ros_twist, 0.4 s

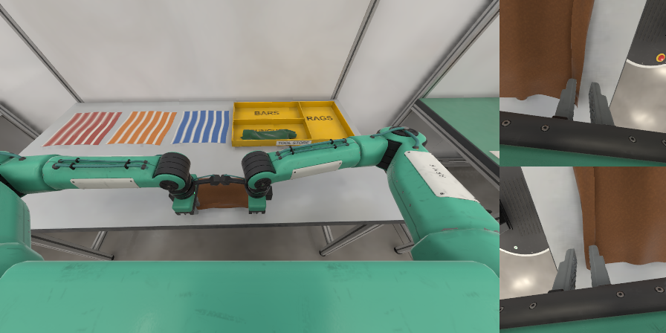R 368 -19 828, 0 0 -100, 100 1 0, 18. L 366 184 827, 0 0 -100, -100 -3 0, 18. Base. Head 0 52. Camera 130 1 1356, 61 0 -79, 0 -100 0

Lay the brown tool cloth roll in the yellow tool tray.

right_twist: {linear: {x: 0.002, y: 0.004, z: 0.061}, angular: {x: 0.00, y: 0.00, z: 0.00}}
right_gripper: {position: 0.024}
left_twist: {linear: {x: -0.003, y: 0.004, z: 0.050}, angular: {x: 0.00, y: 0.00, z: 0.00}}
left_gripper: {position: 0.018}
cmd_vel: {linear: {x: 0.000, y: 0.000}, angular: {z: 0.000}}
head: {pan: 0.00, tilt: 0.00}
